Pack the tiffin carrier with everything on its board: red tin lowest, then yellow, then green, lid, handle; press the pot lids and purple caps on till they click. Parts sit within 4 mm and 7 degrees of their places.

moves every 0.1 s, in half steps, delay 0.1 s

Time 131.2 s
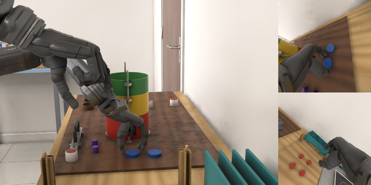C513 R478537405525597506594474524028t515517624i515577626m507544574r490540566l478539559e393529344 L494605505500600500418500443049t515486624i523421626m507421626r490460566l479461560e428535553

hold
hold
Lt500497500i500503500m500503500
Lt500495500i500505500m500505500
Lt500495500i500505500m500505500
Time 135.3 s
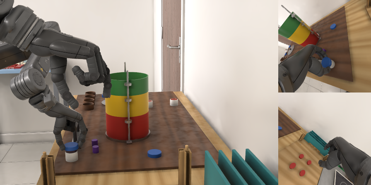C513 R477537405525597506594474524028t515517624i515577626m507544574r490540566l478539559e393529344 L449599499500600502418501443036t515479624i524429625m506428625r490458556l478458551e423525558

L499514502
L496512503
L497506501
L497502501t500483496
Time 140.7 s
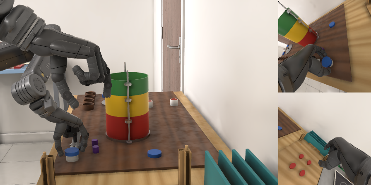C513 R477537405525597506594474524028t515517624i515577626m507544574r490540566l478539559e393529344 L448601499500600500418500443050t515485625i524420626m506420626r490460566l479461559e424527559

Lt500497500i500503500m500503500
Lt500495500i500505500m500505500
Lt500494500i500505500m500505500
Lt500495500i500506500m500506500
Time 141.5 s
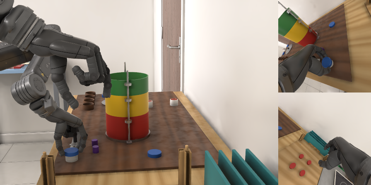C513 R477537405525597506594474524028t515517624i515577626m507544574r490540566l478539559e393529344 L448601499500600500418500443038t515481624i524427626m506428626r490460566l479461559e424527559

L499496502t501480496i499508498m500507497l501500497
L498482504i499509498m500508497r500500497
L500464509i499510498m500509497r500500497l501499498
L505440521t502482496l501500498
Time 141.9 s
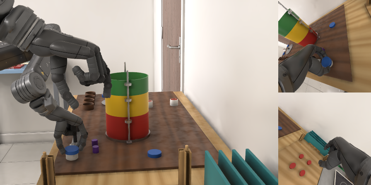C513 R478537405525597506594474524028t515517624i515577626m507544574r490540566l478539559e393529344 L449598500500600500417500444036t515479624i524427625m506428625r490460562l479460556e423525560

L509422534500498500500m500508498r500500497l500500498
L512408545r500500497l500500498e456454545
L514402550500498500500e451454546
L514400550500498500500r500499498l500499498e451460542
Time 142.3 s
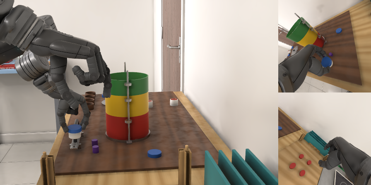C513 R477537405525597506594474524028t515517624i515577626m507544574r490540566l478539559e393529344 L452578509500600500418500442036t515479624i524427625m506428625r490460559l479460553e414516569

L514400550500498500500e453468538
L515402549500498500500e455470535
L516402551500498500500r500499499l500499499e457474530
L519406558500498500500e461482527
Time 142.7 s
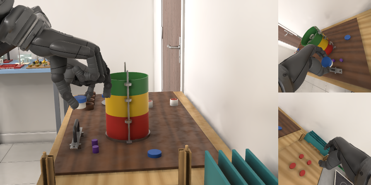C513 R477537405525597506594474524028t515517624i515577626m507544574r490540566l478539559e393529344 L455560518500600500419500441036t515479624i524427625m506428625r490459557l478459552e404510577

L526414566500498500500e464488526
L538430574500498500500r499499499l500499499e471498525
L548446581500496500500e477502522
L554466587
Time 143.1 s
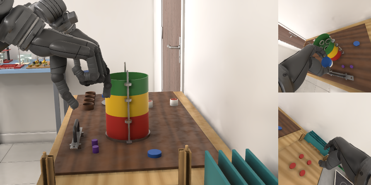C513 R477537405525597506594474524028t515517624i515577626m507544574r490540566l478539559e393529344 L462546533499600499420499440036t515479624i524427625m506428625r490458556l478458551e398509582

L559478590501498498500
L563490592501498498500
L562498589
L551522574501498498500
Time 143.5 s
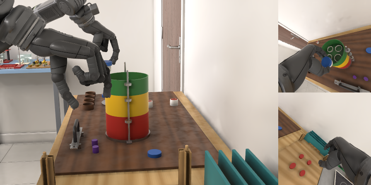C513 R477537405525597506594474524028t515517624i515577626m507544574r490540566l478539559e393529344 L475543551499600499421499439036t515479624i524427625m506428625r490458556l478458551e397513586

L537544554e501522512
L520554531501498498500
L506546510
L498532499
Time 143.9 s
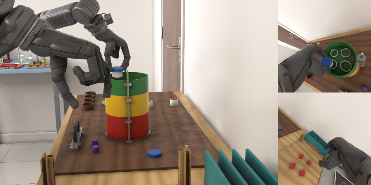C513 R477537405525597506594474524028t515517624i515577626m507544574r490540566l478539559e393529344 L481553559499600500421499438036t515479624i524427625m506428625r490458556l478458551e397518588

L496516498
L496506500
L497504501
hold
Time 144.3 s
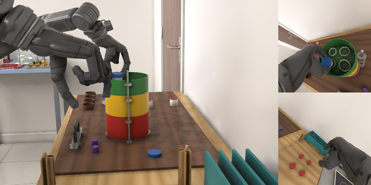C513 R477537405525597506594474524028t515517624i515577626m507544574r490540566l478539559e393529344 L481556558500600500421500438036t515479624i524427625m506428625r490458556l478458551e397519589

hold
hold
Lt503482496r500499499
hold
hold
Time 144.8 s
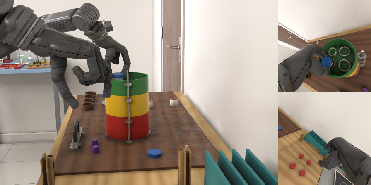C513 R477537405525597506594474524028t515517624i515577626m507544574r490540566l478539559e393529344 L481556558500600500422500438036t515479624i524427625m506428625r490458556l478458551e397519589

L498496499
hold
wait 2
L496502503496500498500
L495508504493500496500
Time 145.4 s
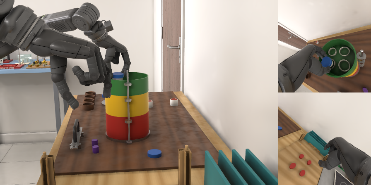C513 R477537405525597506594474524028t515517624i515577626m507544574r490540566l478539559e393529344 L481555558500600500421500438036t516479624i524427625m506428625r490457555l478458551e397519589

L495514504493500496500
L496516503493500496500
L499516502
L499514502
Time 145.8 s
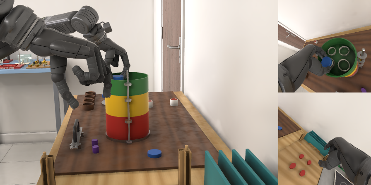C513 R477537405525597506594474524028t515517624i515577626m507544574r490540566l478539559e393529344 L480559559502600495422499438036t516479624i524427625m506428625r490457555l478458551e395522591

L498510499
L497504501
L497500501
hold
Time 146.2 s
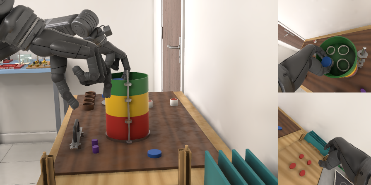C513 R477537405525597506594474524028t515517624i515577626m507544574r490540566l478539559e393529344 L481561559502600494422499438036t516479624i524427625m506428625r490457555l478458551e395522592

hold
hold
Lt500482496
hold
L497500501
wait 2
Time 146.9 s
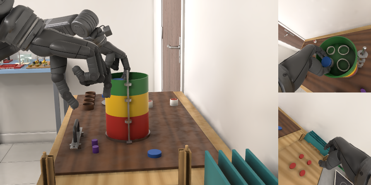C513 R477537405525597506594474524028t515517624i515577626m507544574r490540566l478539559e393529344 L481561559502600495422499438036t515479624i524427625m506428625r490457555l478458551e395523592

Lt501491498i499505499m500504499
Lt501500500i500501500m500501500
Lt500501500i500499500m500499500
Lt500501500i500498500m500498500
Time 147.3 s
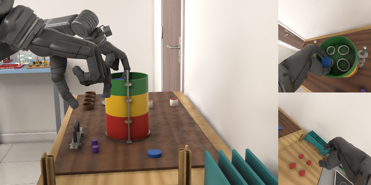C513 R477537405525597506594474524028t515517624i515577626m507544574r490540566l478539559e393529344 L481561559502600495422499438038t516481624i524427626m506428625r490457555l478458551e395523592

Lt500501500i500498500m500497500
Li500498500
L497490501t500502500i500499500
L496472503t499502500m500498500
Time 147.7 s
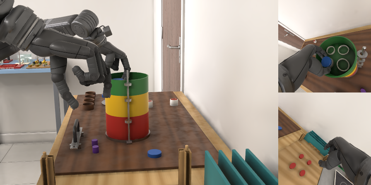C513 R477537405525597506594474524028t515517624i515577626m507544574r490540566l478539559e393529344 L481561559502600495422498438041t516481624i524424626m506426625r490457555l478458551e395522592

L499446502e498474490
L500426500500502500500r500501502l500501501
L509426478500504500500r500502506l501502505
L528442442500506500500t500499500r500501505l500501503
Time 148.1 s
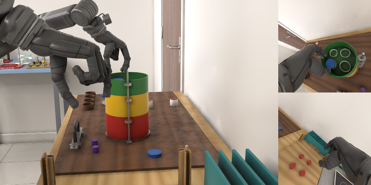C513 R477537405525597506594474524028t515517624i515577626m507544574r490540566l478539559e393529344 L481548558502600494421498439043t515482624i524424626m506424625r490459558l478459552e396517589

L546458413502508501500r500501503l501502505
L553470404502508501500r500501505l500500503
L551472403503508499500l500500502e557472417
L550472404503508499500r500500504l500500502e554474411
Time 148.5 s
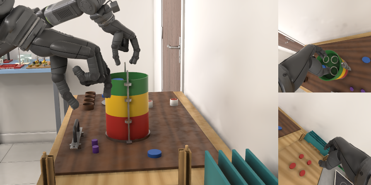C513 R478537405525597506594474524028t515517624i515577626m507544574r490540566l478539559e393529344 L492541539501600496418498443042t515482624i524424626m506424625r490460564l478460557e408511573

L549472406501508498500e549478406
L550476404501508498500
L550484404501510498500l501500501
L550494404503510499500
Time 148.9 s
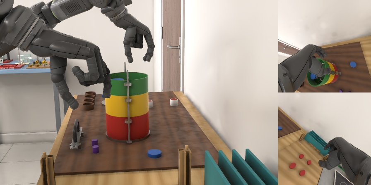C513 R477537405525597506594474524028t515517624i515577626m507544574r490540566l478539559e393529344 L503537519501600497414499449042t515482624i524424626m506424625r490460566l478460559e418508553

L545524420502510501500l501501501
L533560438500510500500
L519590465501510498500e520538492
L507604486501510498500e516540517
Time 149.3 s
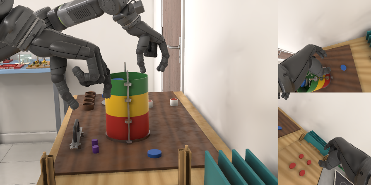C513 R478537405525597506594474524028t515517624i515577626m507544574r490540566l478539559e393529344 L510550504500600498410499456042t515482624i524424626m506424625r490460566l479461559e424514542

L500608500501508498500e513544532
L496610503500508500500e513546527
L497612501500508500500
L499608502500508500500
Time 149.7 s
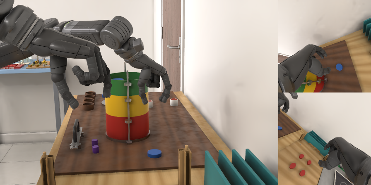C513 R477537405525597506594474524028t515517624i515577626m507544574r490540566l478539559e393529344 L510570504500600499408500460042t515482624i524424626m506424625r490460566l479461559e427523547

L496612503502508501500
L496610503502508501500e509550509
L497592501501506498500e507540504
L497566501501504498500
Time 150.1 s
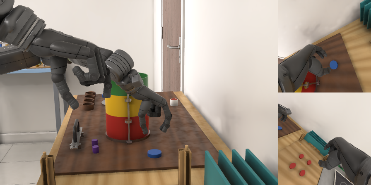C513 R478537405525597506594474524028t515517624i515577626m507544574r490540566l478539559e393529344 L510593504500600500406500466042t515482624i524424626m506424625r490460566l479461559e429533550

L499536502
L498518504
L499506502
hold
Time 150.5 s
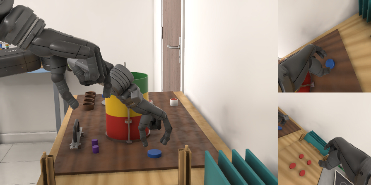C513 R477537405525597506594474524028t515517624i515577626m507544574r490540566l478539559e393529344 L510599505500600500406500466042t515482624i524424626m506424625r490460566l479461559e429536550

L497498501
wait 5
L498496504
hold
hold
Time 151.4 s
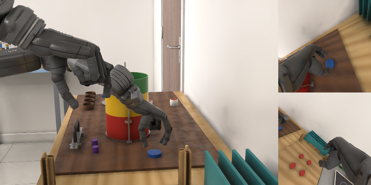C513 R477537405525597506594474524028t515517624i515577626m507544574r490540566l478539559e393529344 L510598505500600500406500466042t515482624i524424626m506424625r490460566l479461559e429536550

hold
L497514501t500504500i500497500m500496500
L497528501
L497538501497500501500i500497500
L499532502
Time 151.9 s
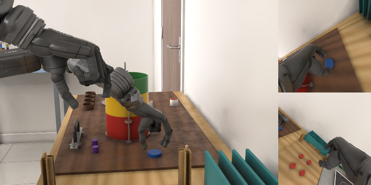C513 R477537405525597506594474524028t515517624i515577626m507544574r490540566l478539559e393529344 L510602505500600500406500466048t515485624i524422626m506421625r490460566l479461559e429539550

L498520504500500500500
hold
hold
hold
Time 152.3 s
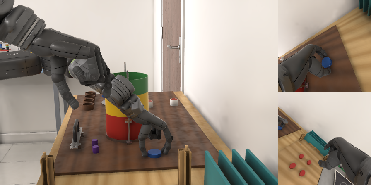C513 R477537405525597506594474524028t515517624i515577626m507544574r490540566l478539559e393529344 L510606505500600500406500466049t515485624i524421626m506420625r490460566l479461559e430541550

Lt500494500i500505500m500505500
hold
Li500505500m500505500
Lt500496500i500506500m500505500
Lt500501500i500506500m500505500
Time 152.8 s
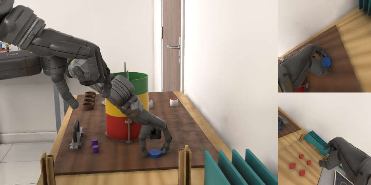C513 R477537405525597506594474524028t515517624i515577626m507544574r490540566l478539559e393529344 L510606505500600500406500466040t515480625i524426626m506425625r490460566l479461559e430541550

Lt500497500i499502500m500501500
Lt501489498i499503499m500502499r500500498l500500498
Lt502481496i499505498m500504498r500500497
L498488504t502482496i499507498m500507498l501500497
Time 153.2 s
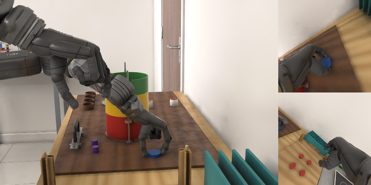C513 R477537405525597506594474524028t515517624i515577626m507544574r490540566l478539559e393529344 L510606505500600500406500466037t515479624i524427626m506427625r490460565l479461558e430541550

L497470505t501482496i499510498m500509498r500500497
L496444512t501483496r500500497l501499497e494468508
L497422523r500500497e487454516
L496404534r500500497l500500498
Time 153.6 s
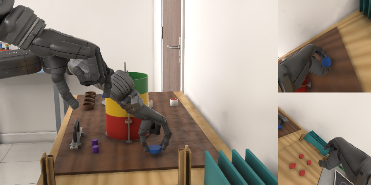C513 R478537405525597506594474524028t515517624i515577626m507544574r490540566l478539559e393529344 L510599506500600500406500466036t515478624i524428625m506427625r490460561l479460555e428535552

L494396537r500499497l500500498
L495388540
L495386540
L495386540r500499498l500499498e480450512
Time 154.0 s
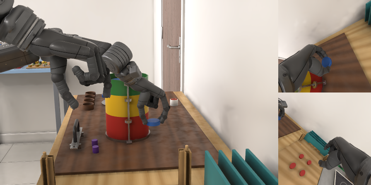C513 R477537405525597506594474524028t515517624i515577626m507544574r490540566l478539559e393529344 L510577514500600500406500466036t515478624i524428625m506427625r490459558l479460553e424526557

L494390537e480454508
L495402536e483458502
L496424529r499499499l500499499
L495456518
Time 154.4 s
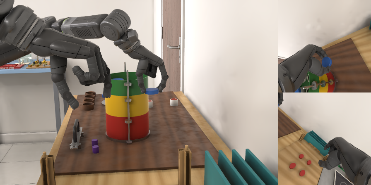C513 R477537405525597506594474524028t515517624i515577626m507544574r490540566l478539559e393528344 L509556521500600500406500466036t515478624i524428625m506427625r490459557l478459551e420517558

L498480508
hold
hold
hold
